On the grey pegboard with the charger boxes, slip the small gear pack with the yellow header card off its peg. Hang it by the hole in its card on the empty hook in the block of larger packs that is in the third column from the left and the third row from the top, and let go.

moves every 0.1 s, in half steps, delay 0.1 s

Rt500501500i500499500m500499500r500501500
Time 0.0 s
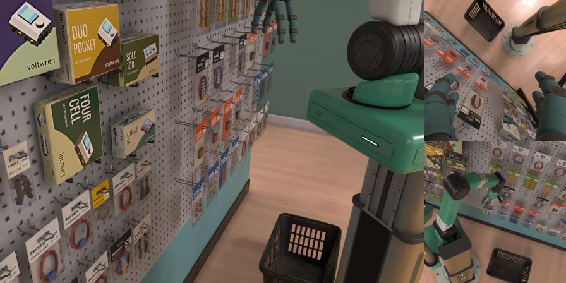C525 R545547523500600500539500408126t518426647i518574647m482574647r482426647e579446467

R498506496500502500500t500512500i500488500m500488500r500512500
R493516488500504502500
R484536475498510504500t500511499i500489499m500489499r500511499
R475556462496516506500t500507499i500490499m500490499r500510499
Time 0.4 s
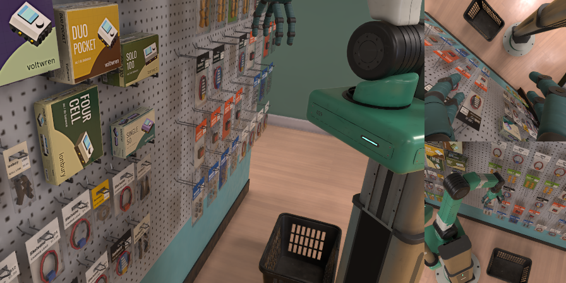C525 R544551520499600500536500407107t518438647i518561647m482561647r482439647e578446467

R466574450497520508500t500506500i500489500m500489500r500511500
R460582443497522508500t500505500i500488500m500488500r500512500
R457584437496522506500t500506500i500488500m500488500r500512500
R457582437498522506500t500507500i500488500m500488500r500512500
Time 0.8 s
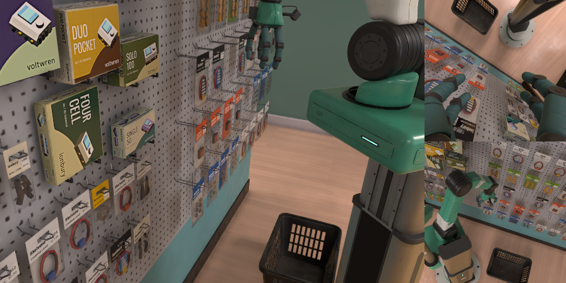C525 R536567509494600498521499402086t518446646i518548647m482548647r482452647e571448471

R455582435500520506500t500508500i500489500m500489500r500511500
R453580435502518506500t500509500i500495500m500495500r500505500
R453578433504516504500t500509500i500496500m500496500r500504500
R451576431506516504500t500509500
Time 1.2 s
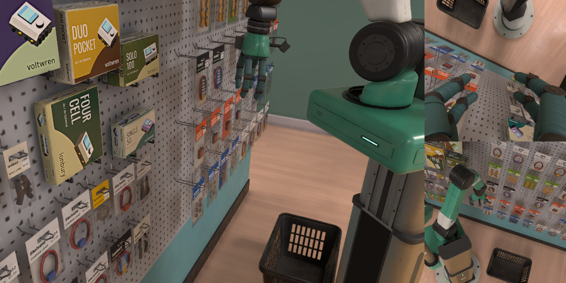C525 R527583497491600500509501400068t518455646i518539647m482539647r482461647e561452474

R449574430508514505500t500502500i500491499m500491499r500509499
R446572428513510507500t500513498i500477495m500477495r500523495
R442568428515508509500t500506499i500493499m500493499r500507499
R438564424517506511500t500501500i500507501m500507501r500493501
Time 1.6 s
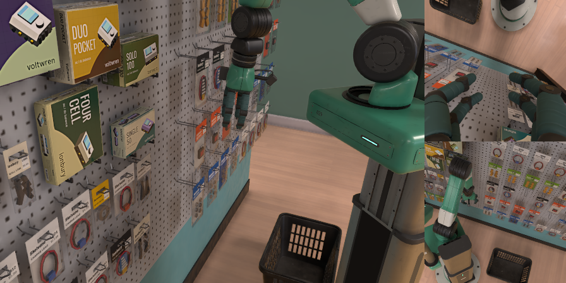C525 R517599482488599509500509400044t518465646i518525644m482525644r482475644e541461471

R438562422519504517500
R440562422522504520500t500496501
R440558422522502524500
R438554424520500529500
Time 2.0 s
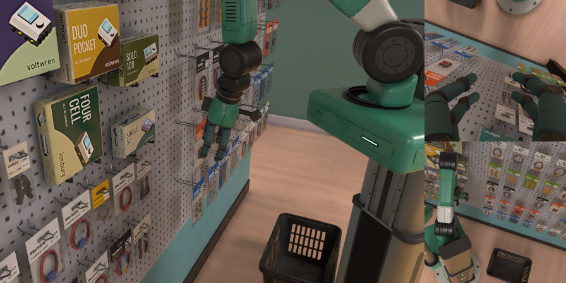C525 R504612467477594524494523403057t518463646i518536646m482536646r482464646e520475455

R440548426519500535500
R442544428517500537500
R447538434515498537500
R449534440511498537500
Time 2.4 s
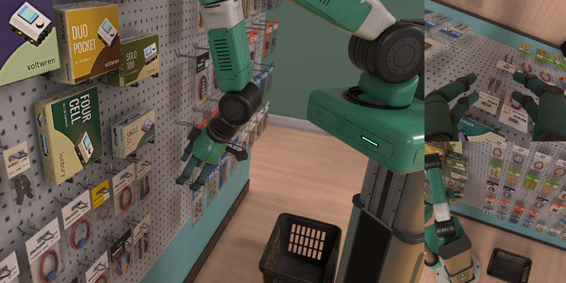C525 R491621452456582536487533407058t518462647i518537646m482537646r482463646e507493430

R452528445507500540500
R454526447505500540500
R456522449505498540500
R458520451503498540500
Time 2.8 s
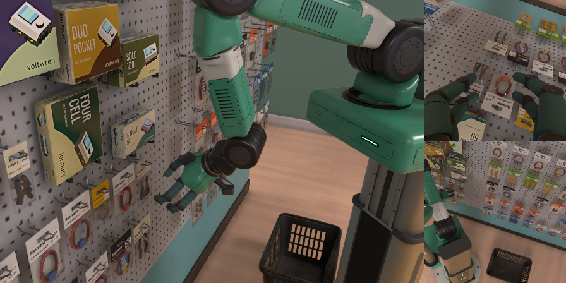C525 R480627440435565540478534408059t518462647i518537646m482537646r482463646e505510411

R461516455499500540500
R463516459497500540500
R463514461495500540500
R465512462495500540500
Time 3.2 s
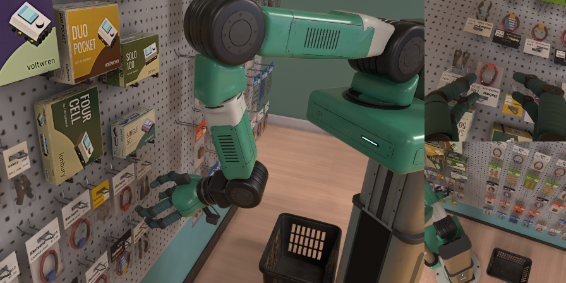C525 R471630431419544539469525408059t518462647i518537646m482537646r482463646e506526399

R467508464493500539500
R467508466493498539500
R470506470493500537500
R476506476492500531500
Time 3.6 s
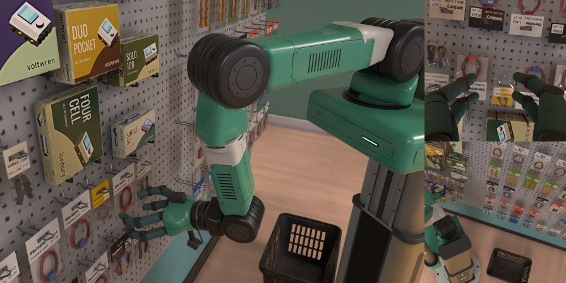C525 R464631424410522538464511407059t518462647i518537646m482537646r482463646e508541393

R483504481492500525500
R487502487493500519500
R491502491497500512500
hold
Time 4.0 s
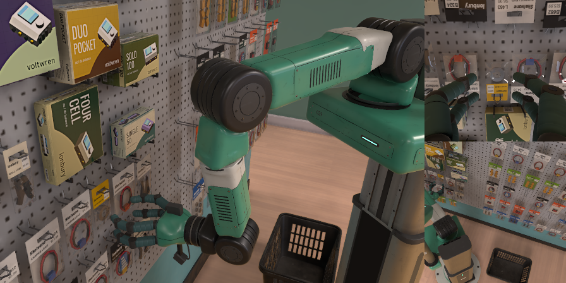C525 R460631420408508537462500407059t518462647i518537646m482537646r482463646e510550392

hold
hold
R492504505500500500500
R481506507500502502500
R469508512502504504500
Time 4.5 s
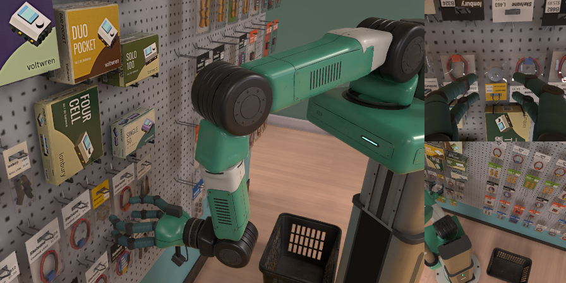C525 R459631420408507537462500407059t518462647i518537646m482537646r482463646e510552392

R461506513502506504500
R465504513500506504500
R473502510500504502500
R481502509
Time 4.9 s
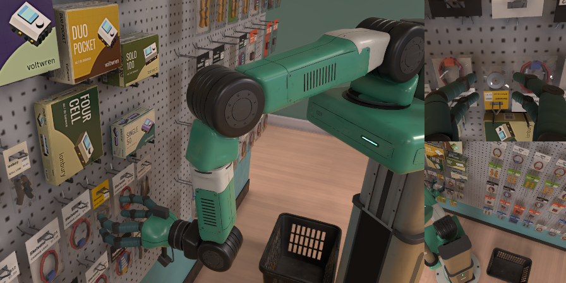C525 R452633423409504541459500409059t518462647i518537646m482537646r482463646e508555396

R482500507
R486500505
R488500505
R492500503
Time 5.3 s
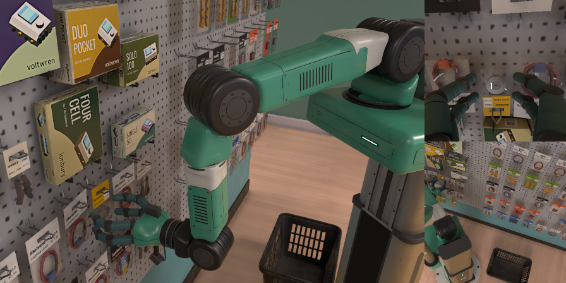C525 R449633424409504542458500409059t518462647i518537646m482537646r482463646e506555399

hold
hold
Rt500505500i500495500m500495500r500505500
hold
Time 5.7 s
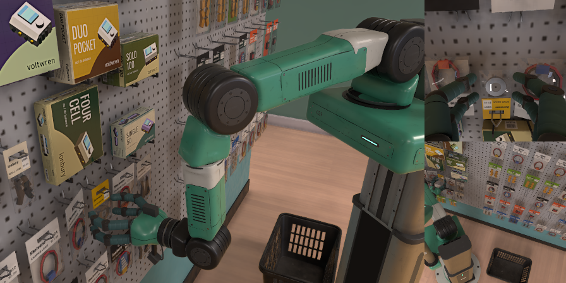C525 R448633425409504542458500409059t518462647i518537646m482537646r482463646e506555399

Rt500505500i500495500m500495500r500505500
Rt500501500i500499500m500500501r500500501
Rt500503499i500495499m500495499r500505499
Rt500507499i500489498m500489498r500511498
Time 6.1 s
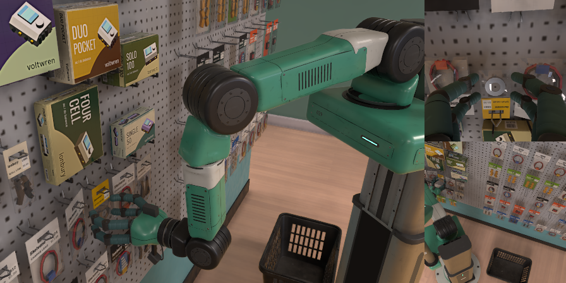C525 R448633425409504542458500409052t518466647i518534647m482534647r482466647e506555399

Rt500510498i500485497m500485497r500515497
hold
hold
Ri500487497
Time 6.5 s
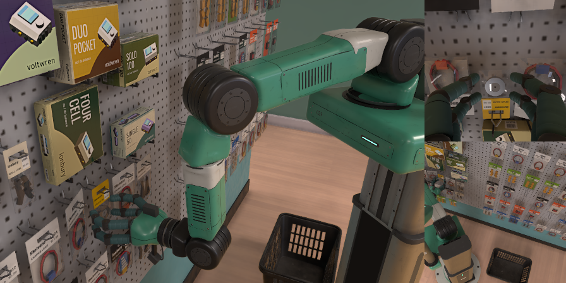C525 R448633425409504542458500409049t518467646i518532646m482532646r482468646e506555399

hold
hold
R506498498
R512496495
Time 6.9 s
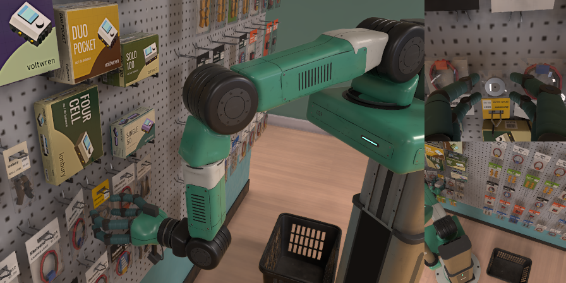C525 R448633425409504542458500409049t518467646i518532646m482532646r482468646e506555399

R518494493
R523494490
R529494490
R533494489
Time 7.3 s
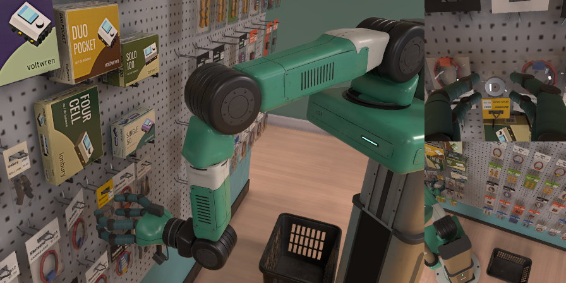C525 R452632423409504541459500409049t518467646i518532646m482532646r482468646e508553396

R548500494
R567508505500502498500
R576524528497504490500
R578534554493504484500
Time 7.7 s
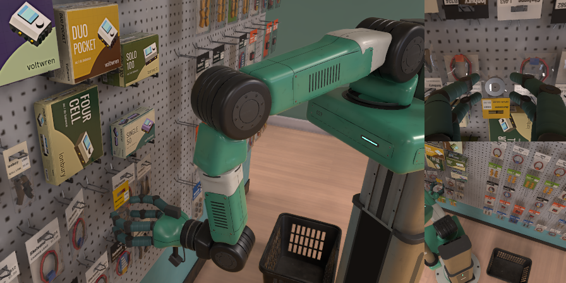C525 R461632422409505542458500409049t518467646i518532646m482532646r482468646e511554391

R574540575490504477500
R568538583490504471500
R564534583487504467500
R565532587487506465500
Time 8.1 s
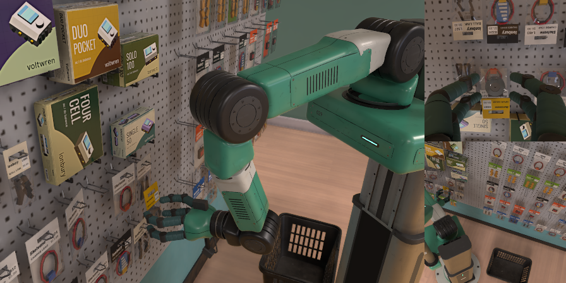C525 R479641438413524543456502410048t518467646i518532646m482532646r482468646e507556398

R565528589487506465500
R565524589487504467500
R565518589490502469500
R563514592492504473500
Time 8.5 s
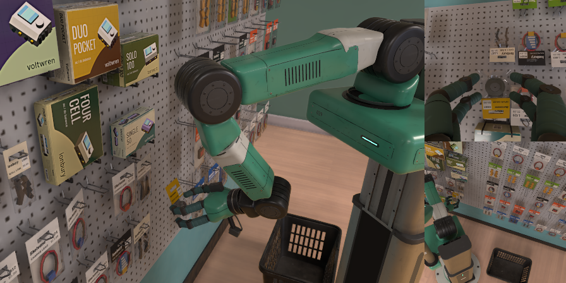C525 R491647454422546543454504411048t518467646i518532646m482532646r482468646e500555414

R561510594494504478500
R561504596495504484500
R557498596
R553494596502502500500
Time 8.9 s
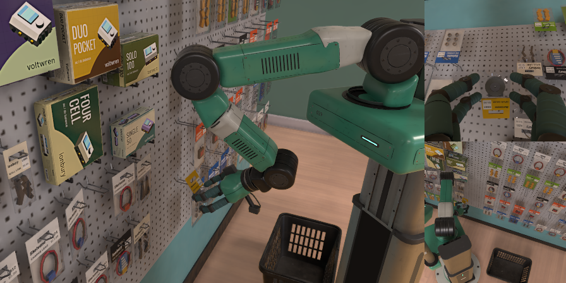C525 R505649474432560542453508412048t518467646i518532646m482532646r482468646e495557451

R549490599506504506500
R544484599507504510500
R536478602507502514500
R530472604509502517500
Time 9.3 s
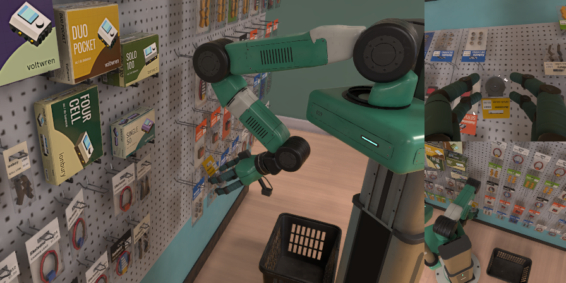C525 R515647494432557545451509413048t518467646i518532646m482532646r482468646e510560496

R528464606512504521500
R524458605512504525500
R522454601512502527500
R517448599512502527500
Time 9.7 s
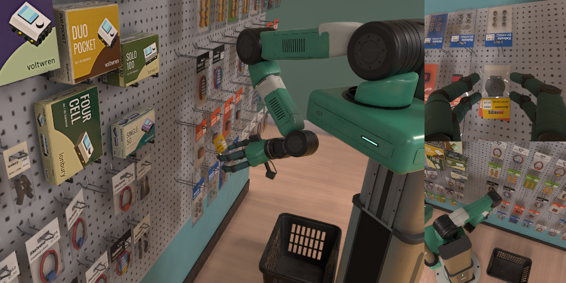C525 R520640516425544550447508415048t518467646i518532646m482532646r482468646e540556527

R515444595510504527500
R513438593512504527500
R513432589512504525500
R512428585510504523500
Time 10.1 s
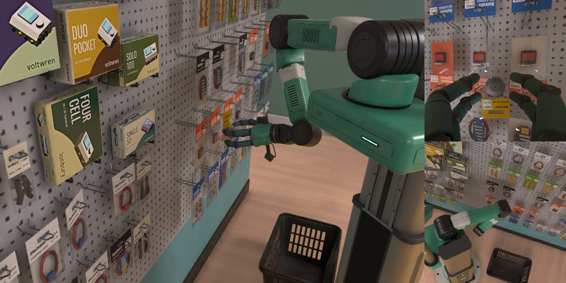C525 R523627536420524555444504417048t518467646i518532646m482532646r482468646e562547538

R510424583507504519500
R512422579507504518500
R513422571505504514500
R513426561503502508500
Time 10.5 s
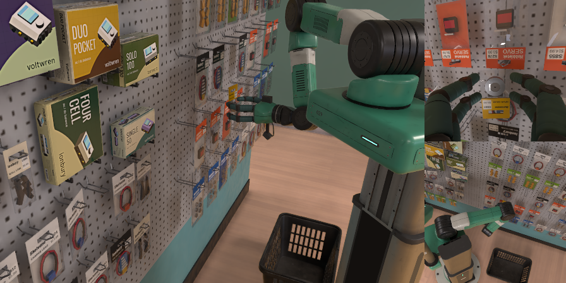C525 R526611554419508558442501419048t518467646i518532646m482532646r482468646e572534540

R509440545502502504500
R508460529
R505480516
hold
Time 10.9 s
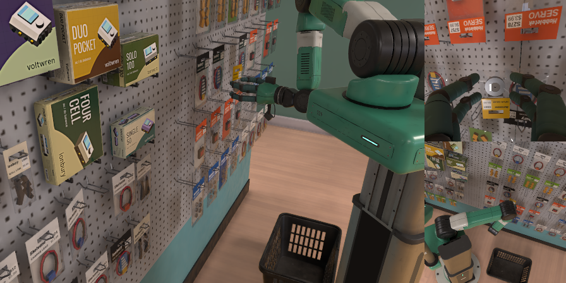C525 R528598564420504559440500420048t518467646i518532646m482532646r482468646e576521540

hold
hold
R503492508
R507480519
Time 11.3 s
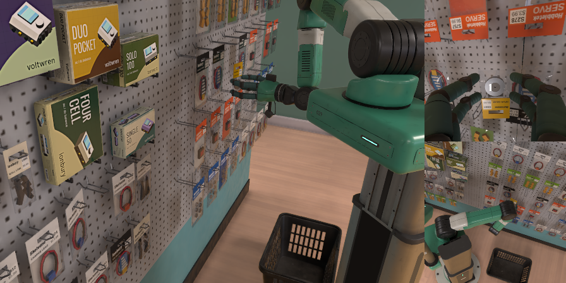C525 R528597565420504560440500420048t518467646i518532646m482532646r482468646e577520539

R513464535
R518450547
R520444555
R518446557
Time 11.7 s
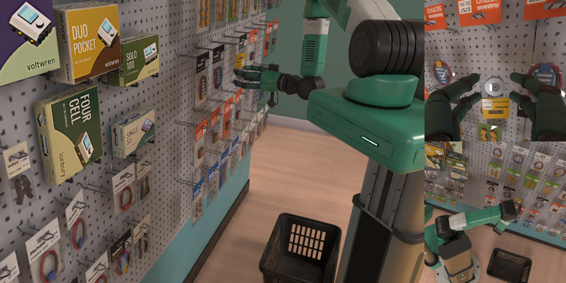C525 R531589573420504560440500420048t518467646i518532646m482532646r482468646e581513538

R508456548
R497470534
R488486521500496500500
R483496513500492500500
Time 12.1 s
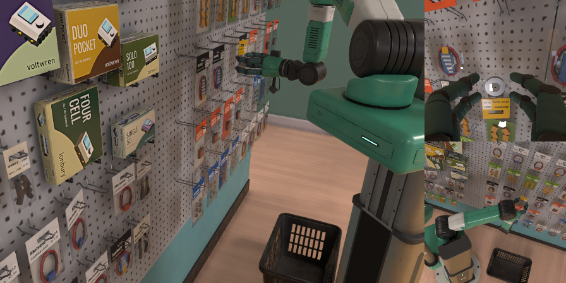C525 R532581582420504559441500419048t518467646i518532646m482532646r482468646e584504535

R483502509500488500500
R483504509500486500500
R483504511500486500500
R481504511500484500500
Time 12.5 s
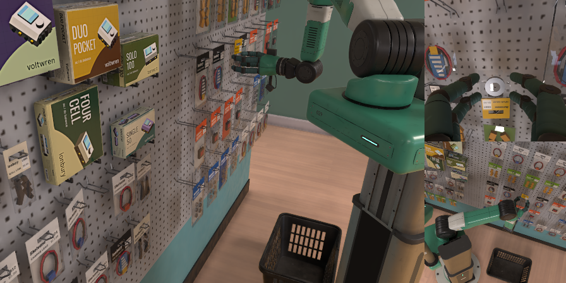C525 R528581584415504552448500415048t518467646i518532646m482532646r482468646e583505536

R479504512500482500500
R477504512500480500500i500488498m500487497r500513497
R477504512500484500500
R481504509500490500500
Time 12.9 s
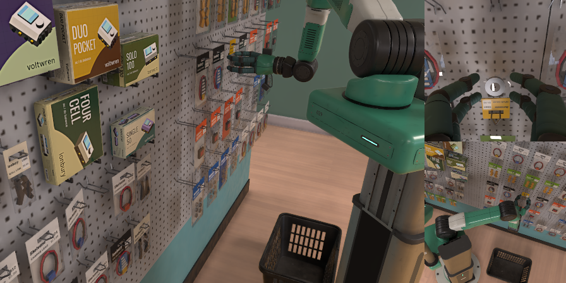C525 R524582586408504540460500408049t518467646i518532646m482532646r482468646e583508537

hold
R496502502500498500500
hold
hold
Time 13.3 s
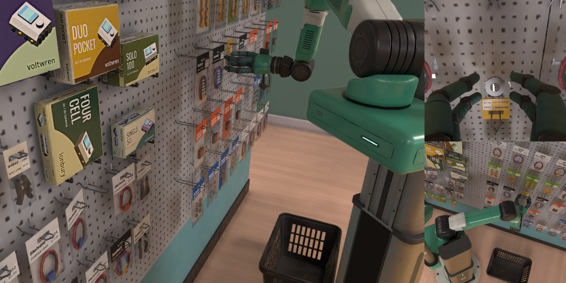C525 R522583587407503537463500407049t518468646i518532646m482532646r482468646e582510537

Rt500507499i500491499m500490498r500510498
Rt500502500i500497500m500497500r500503500
Rt500499500i500501500m500501500r500499500
R500500500t500497500i500503500m500503500r500497500
Rt500495500i500504500m500504500r500496500
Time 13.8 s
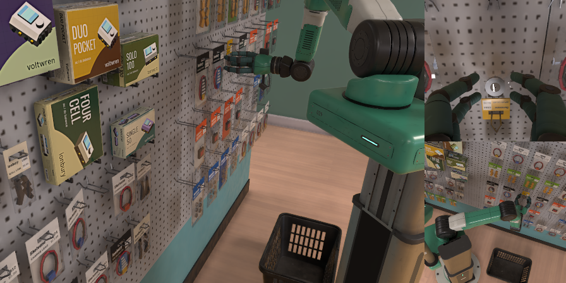C525 R521583587407503537463500407051t518467647i518533647m482533647r482467647e582510537

R500500500
Rt500498500r500497500
Ri500502500m500502500
R502500500t500495500i500506500m500506500r500494500
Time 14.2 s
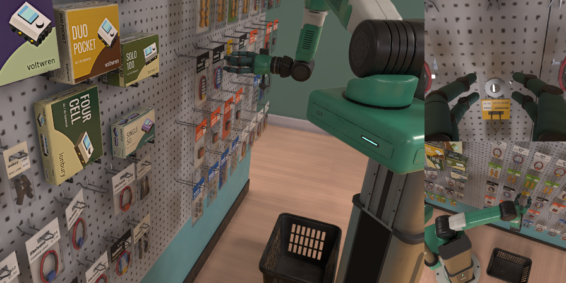C525 R521583587407504537463500407059t518462647i518537647m482537647r482463646e582510537

R508500497t500490500i500511500m500511500r500489500
R517500491500502500500
R529500480500510500500
R540500469500520500500
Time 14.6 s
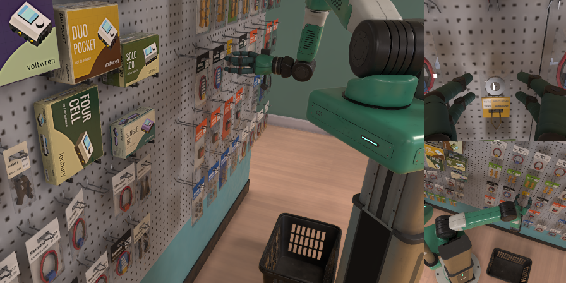C525 R524583586408504538462500408077t518453647i518546647m482546647r482453647e584508537

R547500454500526500500
R548498444500530500500
R544500439500528500500
R534500441500524500500
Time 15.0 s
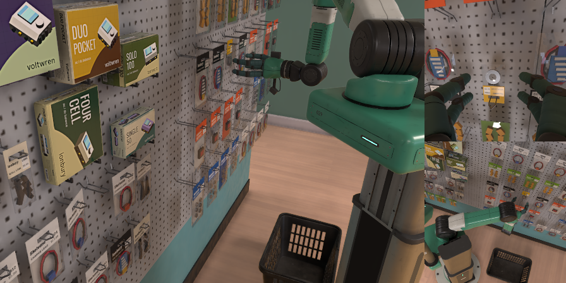C525 R533583578415504553447500415079t518452647i518548647m482548647r482452646e586505536

R521500456500516500500
R510500473500510500500
R505500488
hold
